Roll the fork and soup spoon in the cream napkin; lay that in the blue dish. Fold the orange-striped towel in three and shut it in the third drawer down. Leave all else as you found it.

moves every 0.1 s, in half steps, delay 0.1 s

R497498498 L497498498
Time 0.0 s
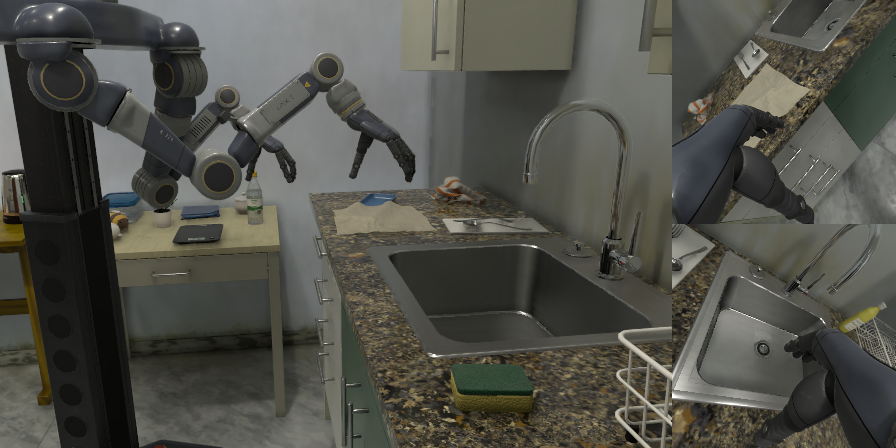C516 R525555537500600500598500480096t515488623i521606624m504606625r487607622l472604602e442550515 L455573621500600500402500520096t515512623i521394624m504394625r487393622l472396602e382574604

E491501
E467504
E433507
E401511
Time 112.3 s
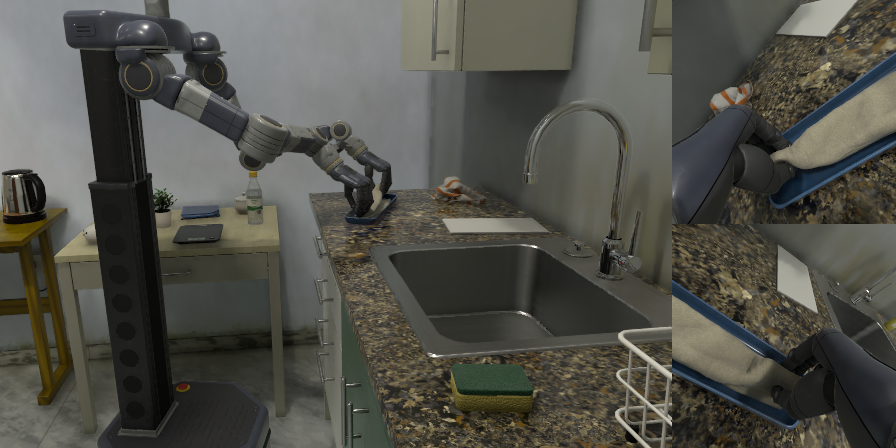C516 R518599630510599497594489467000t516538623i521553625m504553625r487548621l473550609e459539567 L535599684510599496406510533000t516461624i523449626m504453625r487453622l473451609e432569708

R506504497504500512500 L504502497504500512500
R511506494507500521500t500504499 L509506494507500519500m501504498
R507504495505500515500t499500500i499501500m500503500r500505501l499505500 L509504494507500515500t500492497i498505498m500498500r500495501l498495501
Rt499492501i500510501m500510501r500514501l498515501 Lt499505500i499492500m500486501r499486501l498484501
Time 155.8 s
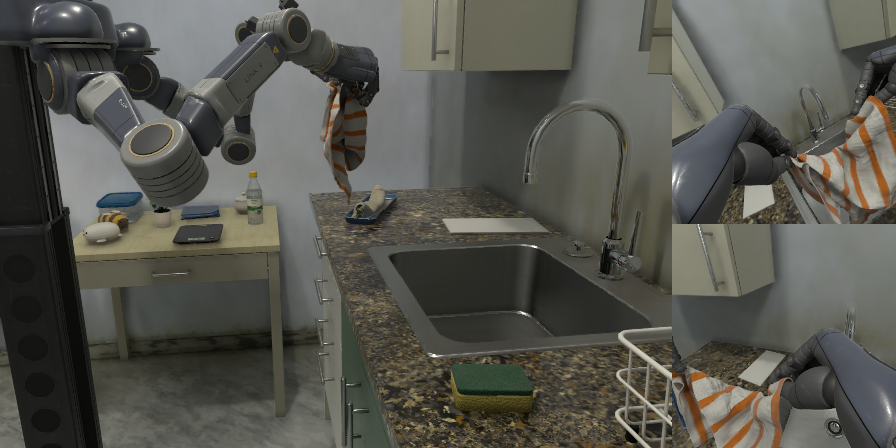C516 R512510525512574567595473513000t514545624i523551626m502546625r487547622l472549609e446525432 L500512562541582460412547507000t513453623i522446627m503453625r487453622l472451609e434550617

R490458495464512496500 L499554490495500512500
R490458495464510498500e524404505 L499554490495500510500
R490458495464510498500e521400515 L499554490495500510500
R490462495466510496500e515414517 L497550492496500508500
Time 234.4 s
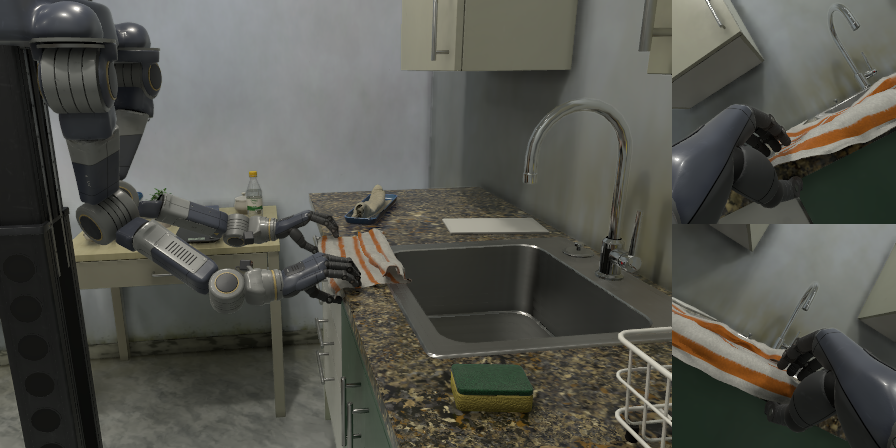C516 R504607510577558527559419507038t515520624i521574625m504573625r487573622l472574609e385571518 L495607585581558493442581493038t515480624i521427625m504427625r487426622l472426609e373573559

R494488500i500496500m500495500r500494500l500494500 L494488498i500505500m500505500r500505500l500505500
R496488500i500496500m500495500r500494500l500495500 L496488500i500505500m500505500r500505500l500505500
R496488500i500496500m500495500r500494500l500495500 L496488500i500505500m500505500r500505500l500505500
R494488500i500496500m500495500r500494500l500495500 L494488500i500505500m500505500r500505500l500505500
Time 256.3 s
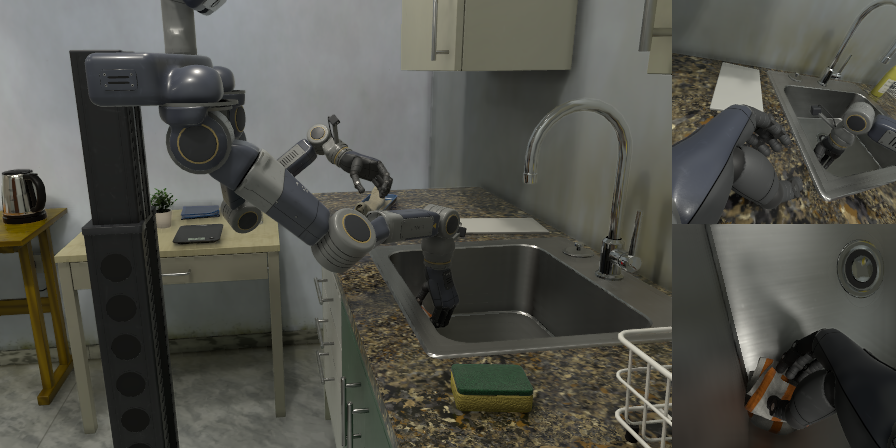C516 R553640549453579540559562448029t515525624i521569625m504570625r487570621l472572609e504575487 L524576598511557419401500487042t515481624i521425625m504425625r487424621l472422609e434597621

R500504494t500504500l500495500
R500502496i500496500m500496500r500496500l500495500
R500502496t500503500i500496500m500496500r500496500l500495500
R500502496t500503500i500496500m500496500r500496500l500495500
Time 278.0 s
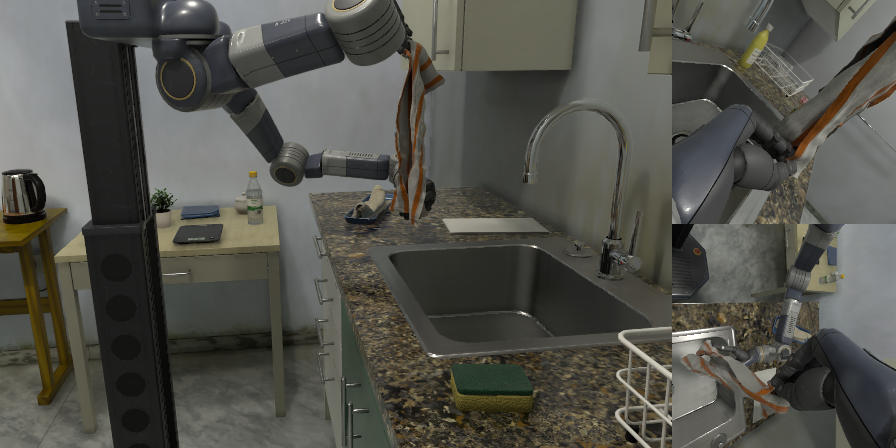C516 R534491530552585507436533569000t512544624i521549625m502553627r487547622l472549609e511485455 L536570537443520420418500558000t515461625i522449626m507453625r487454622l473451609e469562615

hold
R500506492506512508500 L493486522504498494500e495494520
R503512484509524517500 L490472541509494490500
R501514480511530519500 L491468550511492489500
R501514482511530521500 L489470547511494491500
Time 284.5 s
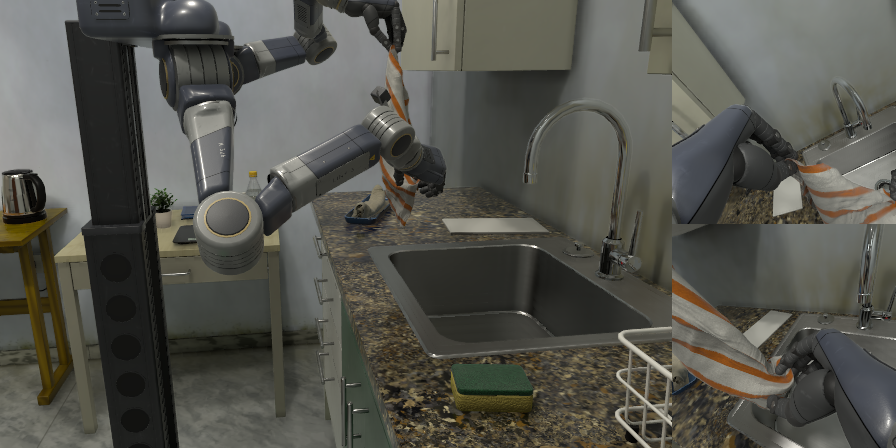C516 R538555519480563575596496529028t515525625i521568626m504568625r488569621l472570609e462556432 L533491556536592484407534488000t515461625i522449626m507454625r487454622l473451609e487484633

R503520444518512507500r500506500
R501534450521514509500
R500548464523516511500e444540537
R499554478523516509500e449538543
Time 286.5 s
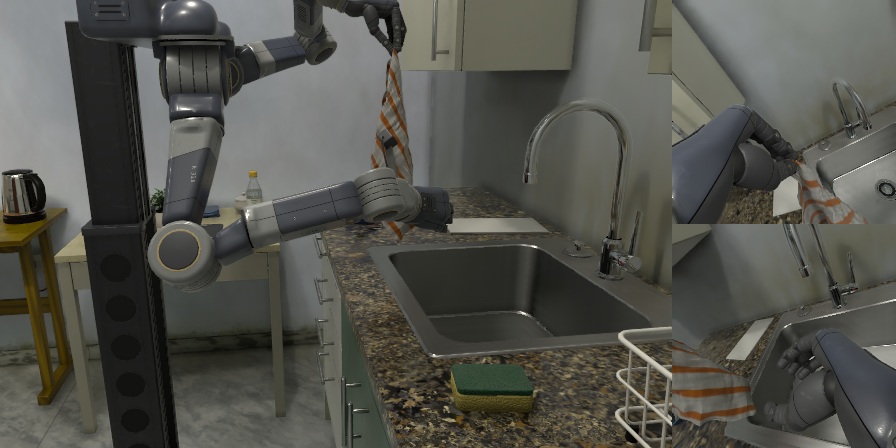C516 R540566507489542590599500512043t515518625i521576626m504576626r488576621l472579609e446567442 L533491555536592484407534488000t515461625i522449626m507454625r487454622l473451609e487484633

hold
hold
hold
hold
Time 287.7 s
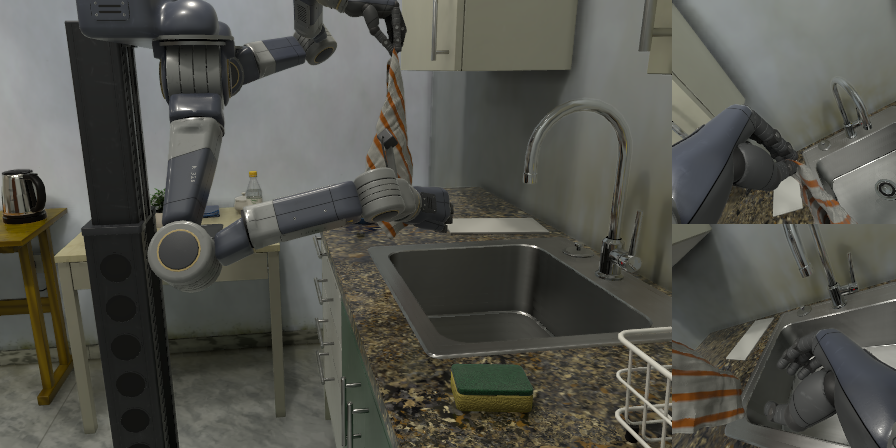C516 R540566507489542590599500512043t515518625i521576626m504576626r488576621l472579609e446567442 L533491555536592484407534488000t515461625i522449626m507454625r487454622l473451609e487484633

hold
hold
hold
hold
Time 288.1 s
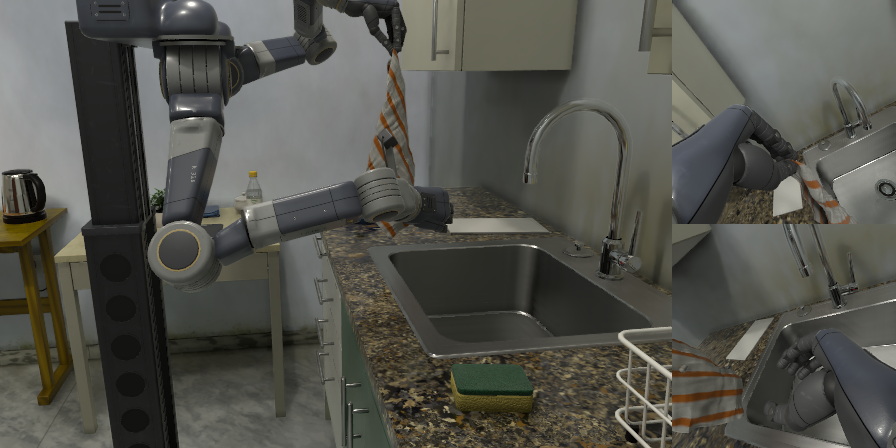C516 R540566507489542590599500512043t515518625i521576626m504576626r488576621l472579609e446567442 L533491555536592484407534488000t515461625i522449626m507454625r487454622l473451609e487484633

hold
hold
hold
hold
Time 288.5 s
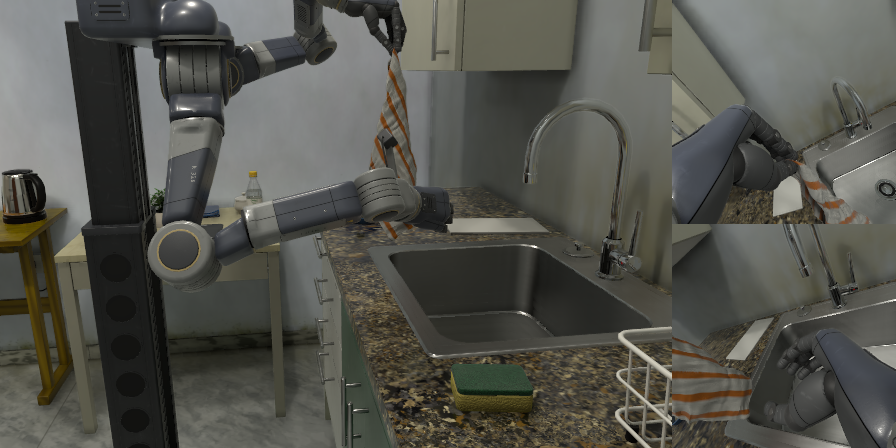C516 R540566507489542590599500512043t515518625i521576626m504576626r488576621l472579609e446567442 L533491555536592484407534488000t515461625i522449626m507454625r487454622l473451609e487484633

hold
hold
hold
hold
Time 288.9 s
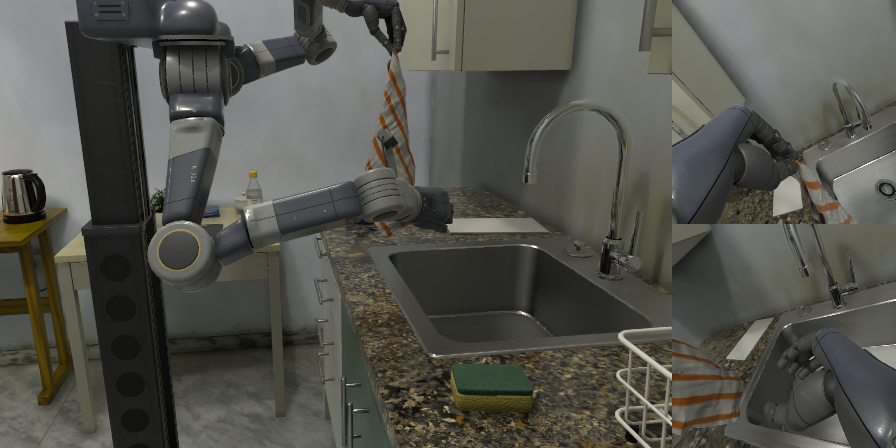C516 R540566507489542590599500512043t515518625i521576626m504576626r488576621l472579609e446567442 L533491555536592484407534488000t515461625i522449626m507454625r487454622l473451609e487484633

hold
hold
hold
hold
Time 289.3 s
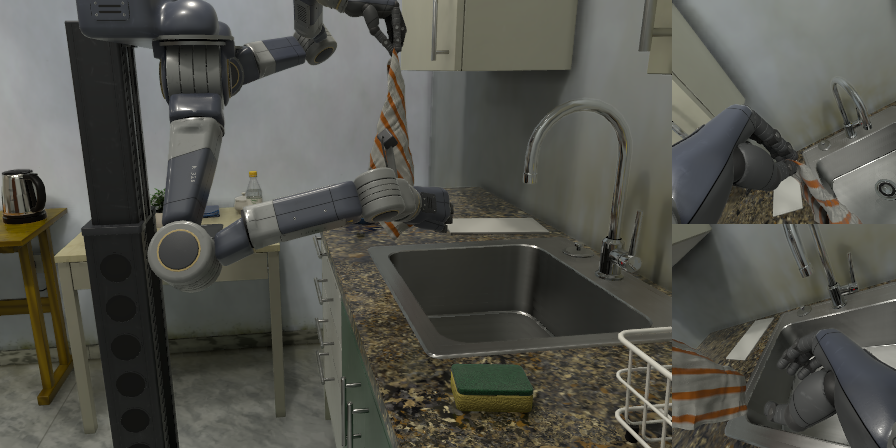C516 R540566507489542590599500512043t515518625i521576626m504576626r488576621l472579609e446567442 L533491555536592484407534488000t515461625i522449626m507454625r487454622l473451609e487484633

hold
hold
hold
hold
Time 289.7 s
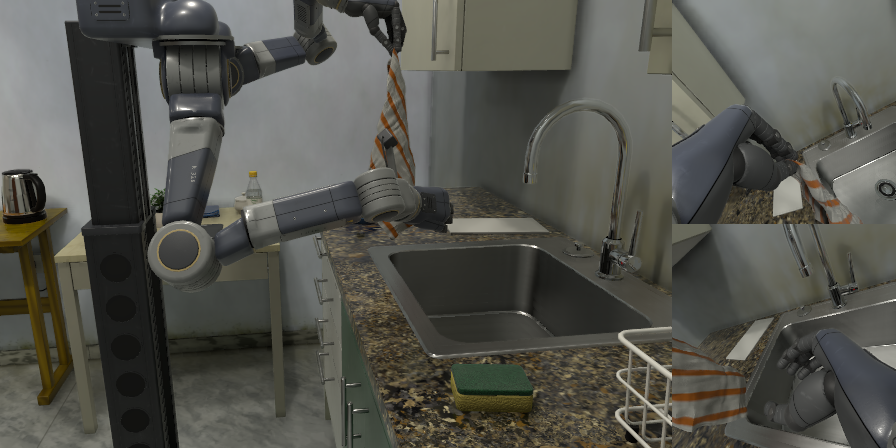C516 R540566507489542590599500512043t515518625i521576626m504576626r488576621l472579609e446567442 L533491555536592484407534488000t515461625i522449626m507454625r487454622l473451609e487484633

hold
hold
hold
hold
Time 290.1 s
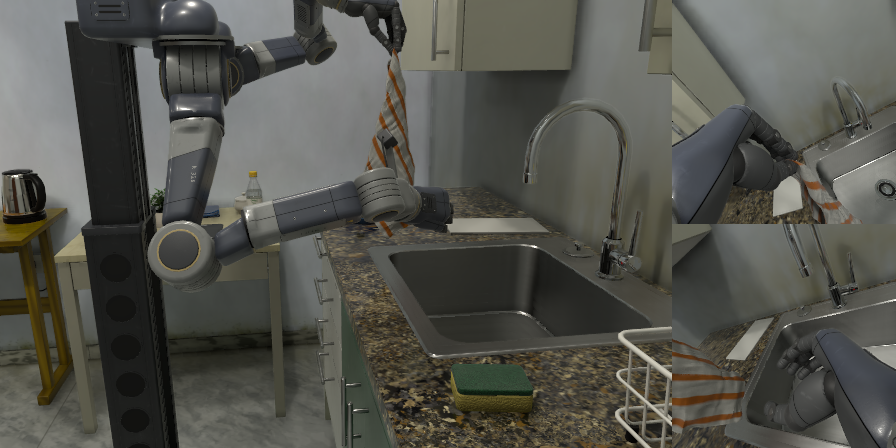C516 R540566507489542590599500512043t515518625i521576626m504576626r488576621l472579609e446567442 L533491555536592484407534488000t515461625i522449626m507454625r487454622l473451609e487484633

hold
hold
hold
hold
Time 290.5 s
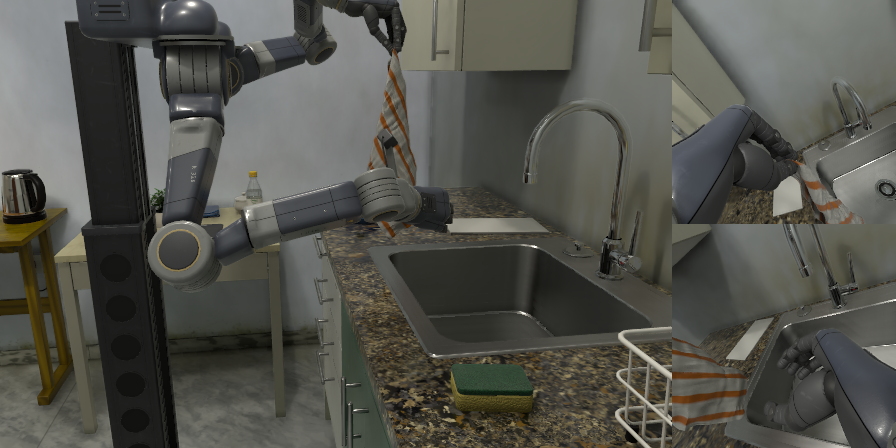C516 R540566507489542590599500512043t515518625i521576626m504576626r488576621l472579609e446567442 L533491555536592484407534488000t515461625i522449626m507454625r487454622l473451609e487484633

hold
hold
hold
hold
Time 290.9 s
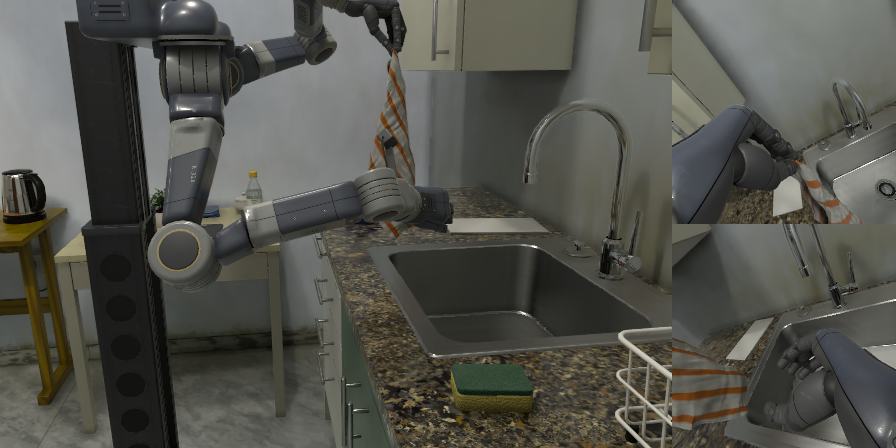C516 R540566507489542590599500512043t515518625i521576626m504576626r488576621l472579609e446567442 L533491555536592484407534488000t515461625i522449626m507454625r487454622l473451609e487484633

hold
hold
hold
hold
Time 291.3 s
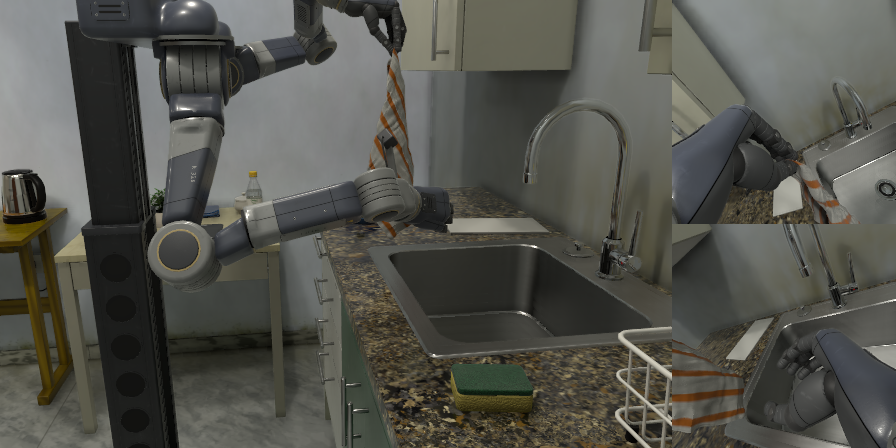C516 R540566507489542590599500512043t515518625i521576626m504576626r488576621l472579609e446567442 L533491555536592484407534488000t515461625i522449626m507454625r487454622l473451609e487484633

hold
hold
hold
hold
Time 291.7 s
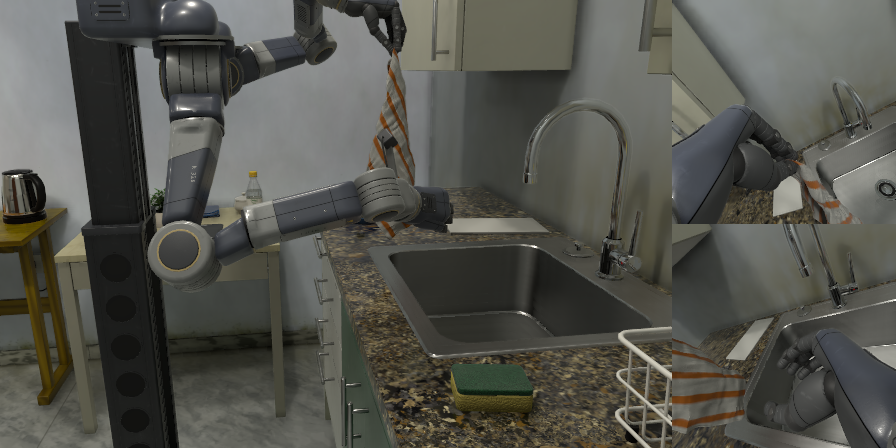C516 R540566507489542590599500512043t515518625i521576626m504576626r488576621l472579609e446567442 L533491555536592484407534488000t515461625i522449626m507454625r487454622l473451609e487484633

hold
hold
hold
hold
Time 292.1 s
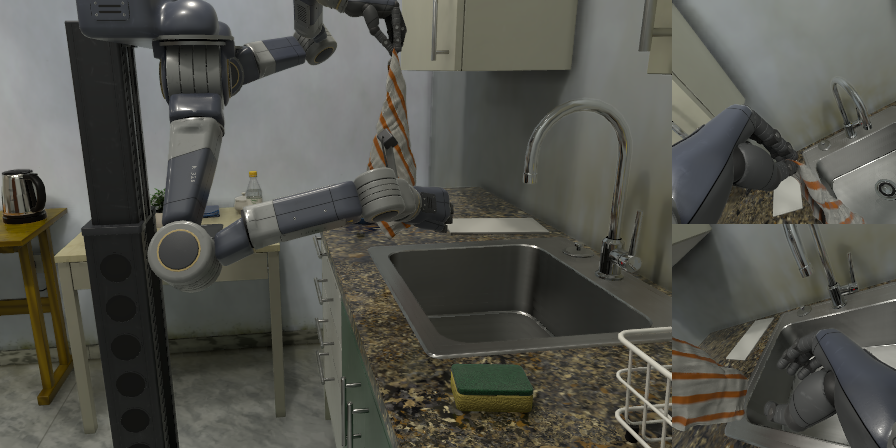C516 R540566507489542590599500512043t515518625i521576626m504576626r488576621l472579609e446567442 L533491555536592484407534488000t515461625i522449626m507454625r487454622l473451609e487484633

hold
hold
hold
hold
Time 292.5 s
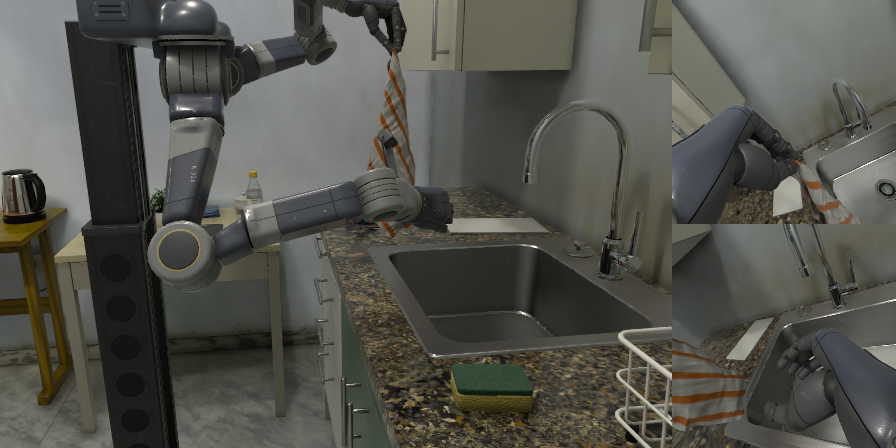C516 R540566507489542590599500512043t515518625i521576626m504576626r488576621l472579609e446567442 L533491555536592484407534488000t515461625i522449626m507454625r487454622l473451609e487484633

hold
L496498502508514498500
L494498502516526497500
L494498502518532497500
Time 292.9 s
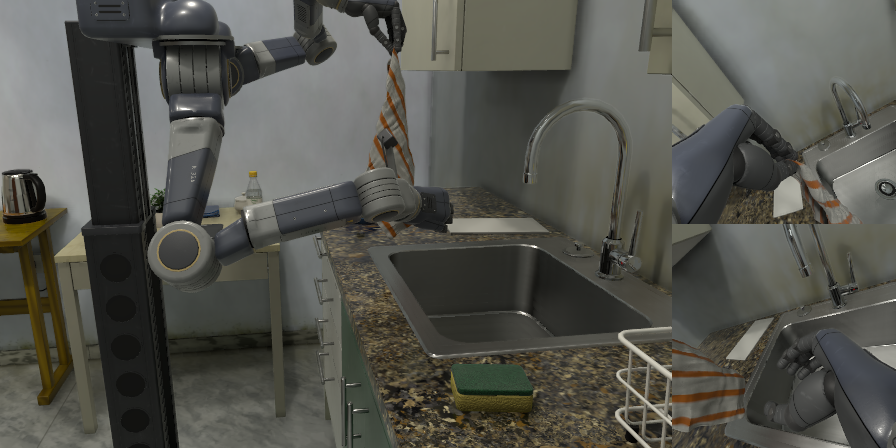C516 R540566507489542590599500512043t515518625i521576626m504576626r488576621l472579609e446567442 L533491555535592485406535496000t515461625i522449626m507453625r487454622l473451609e486486634

L494498500520534497500
L494498502520532497500
L492498500518532495500
L492498500518532495500e491512514
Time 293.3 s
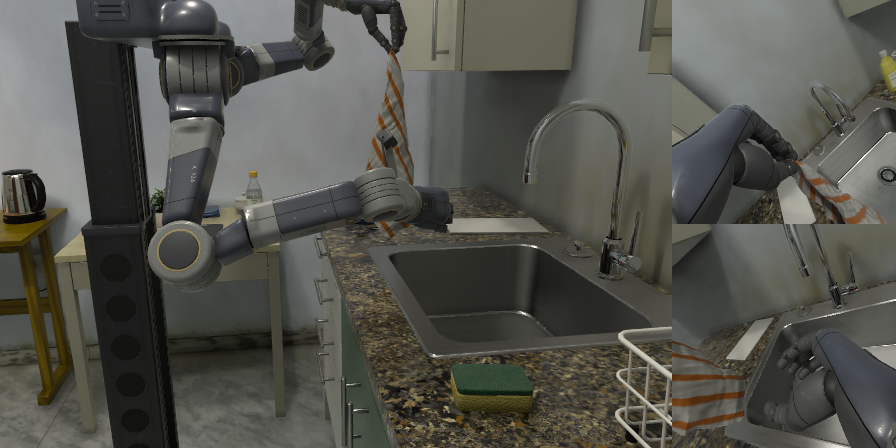C516 R540566507489542590599500512043t515518625i521576626m504576626r488576621l472579609e446567442 L532491556534594491410535524000t515461625i522449626m507453625r487454622l473451609e485489637

L492498500518532497500
L494498502518532497500
L494500502518534497500
L494500500520534497500
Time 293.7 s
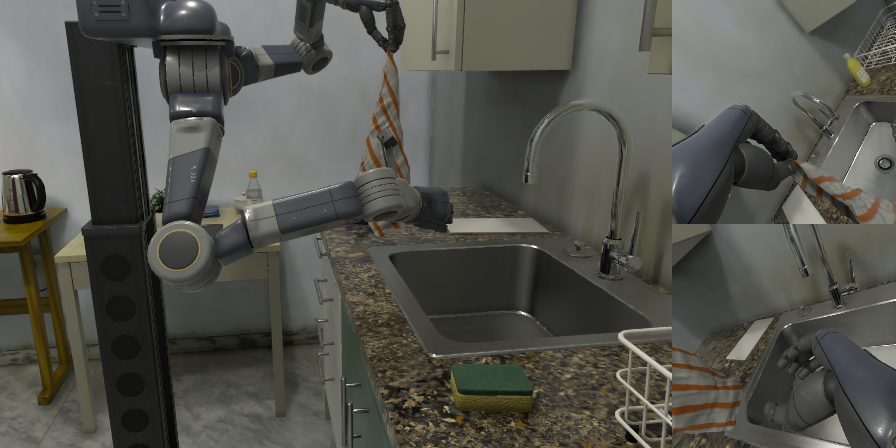C516 R540566507489542590599500512043t515518625i521576626m504576626r488576621l472579609e446567442 L531491556535594495420532551000t515461624i522449626m507453625r487454622l473451609e484492639

L494498500520532497500
L492498500518532497500
L492498500518532497500
L492498502520532495500
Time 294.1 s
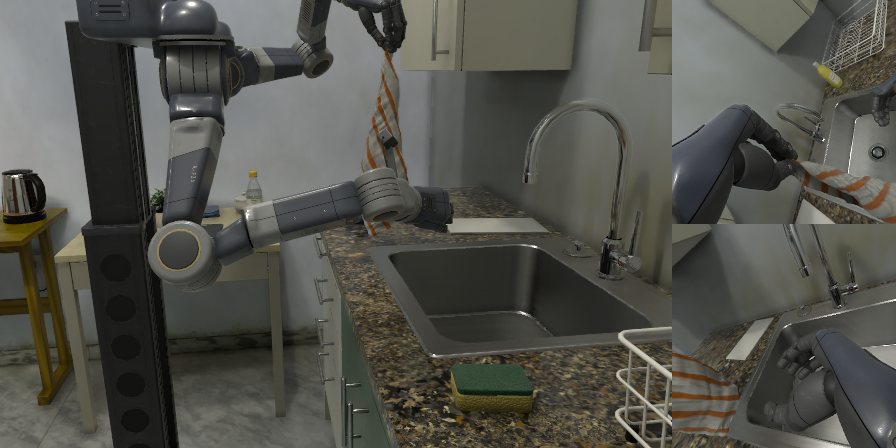C516 R540566507489542590599500512043t515518625i521576626m504576626r488576621l472579609e446567442 L530491556536593500436525573000t515460624i522449626m508453625r487454622l473451609e485494638

L492498502520532495500e504498494
L492500502520532497500e504496494
L492500500520532497500e506500494
L494498500520532495500e506496492
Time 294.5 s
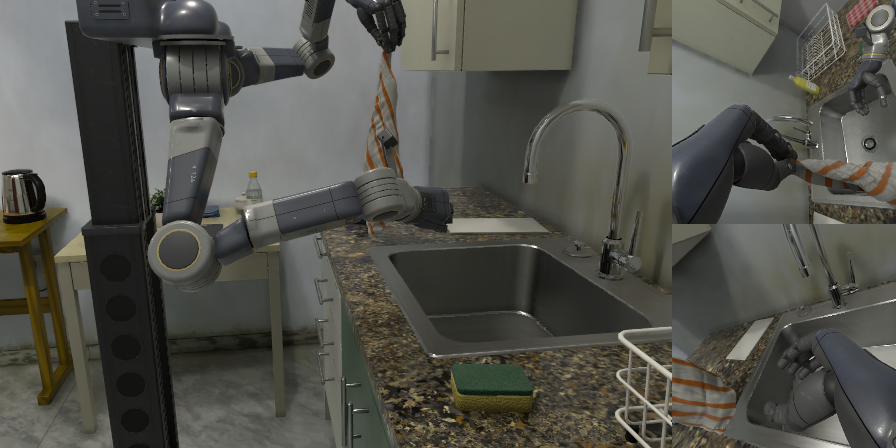C516 R540566507489542590599500512043t515518625i521576626m504576626r488576621l472579609e446567442 L529491556540592505457514589000t515459624i522449626m508453625r487454622l473451609e486493637

L494498500520530493500
L492500502522530493500
L490500501522530493500
L492498502523530491500
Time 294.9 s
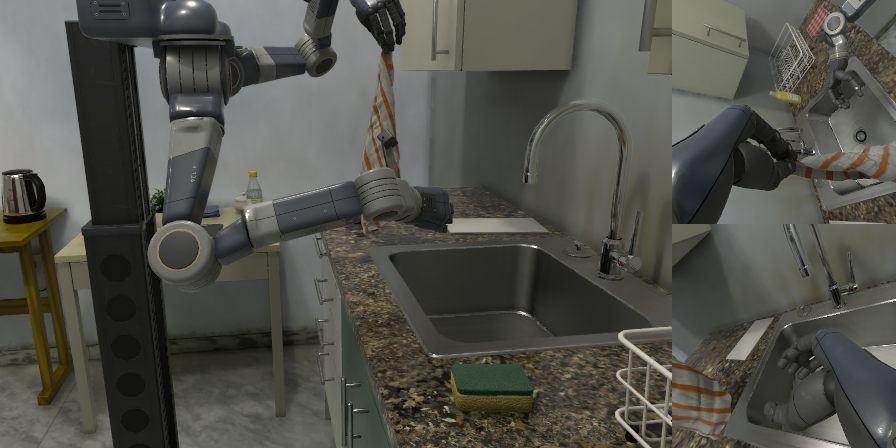C516 R540566507489542590599500512043t515518625i521576626m504576626r488576621l472579609e446567442 L529491556546588510479500598000t515459624i522449626m508452625r487454622l473451609e488492635

L492498500523530491500
L492500500522530493500
L492500502522528493500
L492498502522528493500
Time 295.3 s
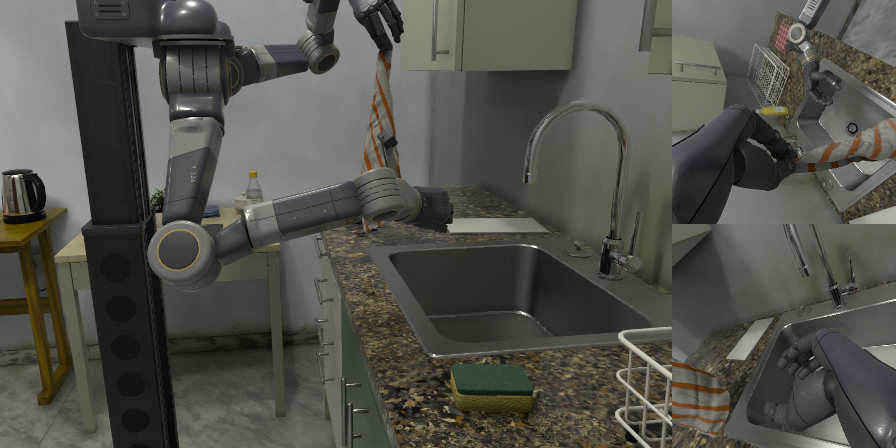C516 R540566507489542590599500512043t515518625i521576626m504576626r488576621l472579609e446567442 L528490556553584513501484599000t515459624i522450626m508452625r487454622l473451609e489490632

L492498502522530493500
L492500502522530493500
L490500501522530493500e503486490
L492500502522530493500e500484492
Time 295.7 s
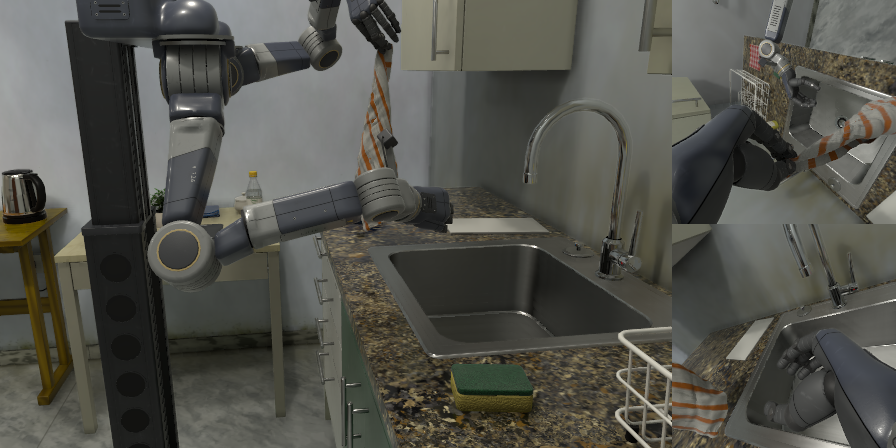C516 R540566507489542590599500512043t515518625i521576626m504576626r488576621l472579609e446567442 L527490556561578514522466592000t515459624i522450626m508452626r487454622l473451609e491487629

L492498502522528493500
L492498504520528493500
L492500504522530493500
L492500504523530491500
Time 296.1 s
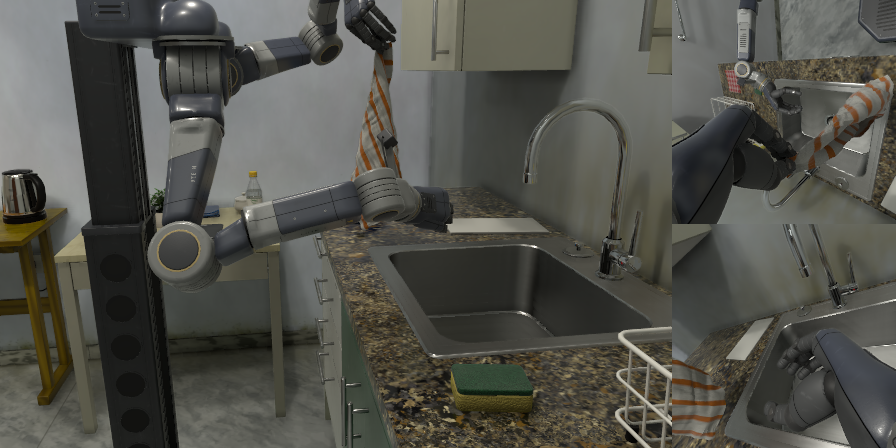C516 R540566507489542590599500512043t515518625i521576626m504576626r488576621l472579609e446567442 L526490557568573512539451578000t515458623i522449626m508451626r487454622l473451609e491484626

L492500502520528493500
L494500502512516497500t504470484
L496498502
hold
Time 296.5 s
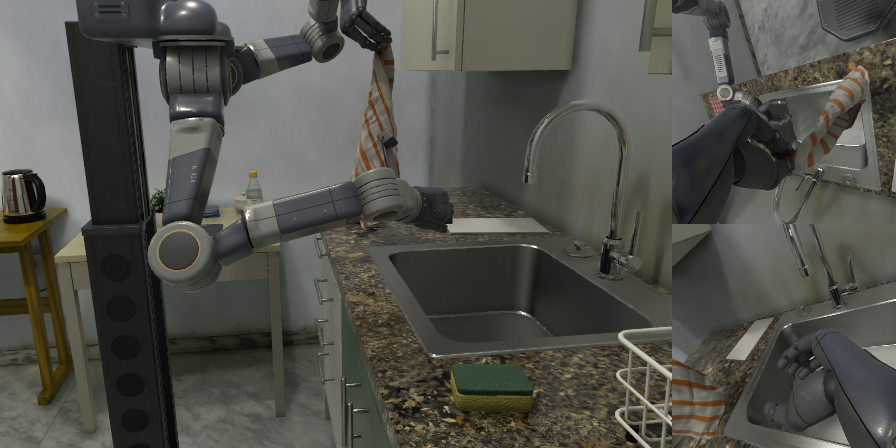C516 R540566507489542590599500512043t515518625i521576626m504576626r488576621l472579609e446567442 L525490557572568510548440564000t515457623i522449626m508451626r487454622l473451609e492483625

L498498502500500500500
hold
hold
hold
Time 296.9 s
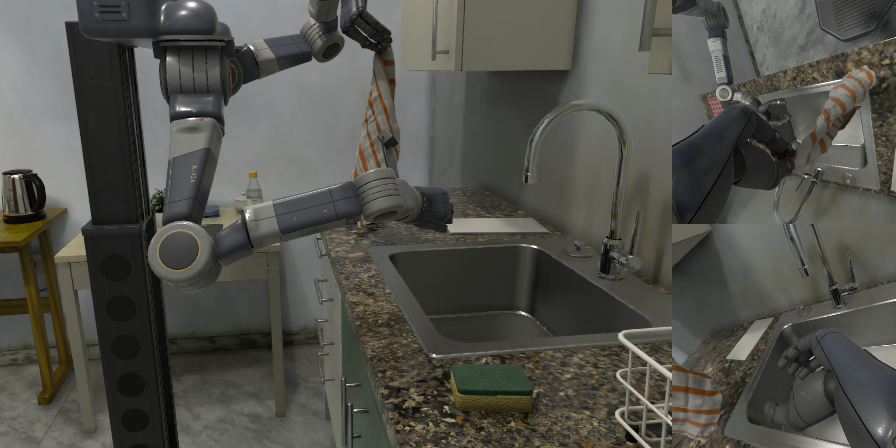C516 R540566507489542590599500512043t515518625i521576626m504576626r488576621l472579609e446567442 L525490557572569510548440564000t514456623i522449626m508450627r487454622l473451609e492483625

hold
hold
hold
hold
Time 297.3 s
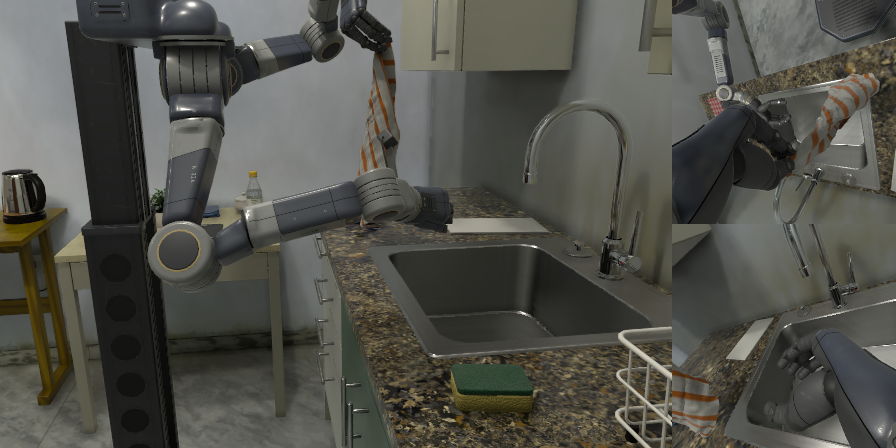C516 R540566507489542590599500512043t515518625i521576626m504576626r488576621l472579609e446567442 L525490557572569510548440564000t514457623i522449626m508450627r487454622l473451609e492483625

hold
hold
hold
hold
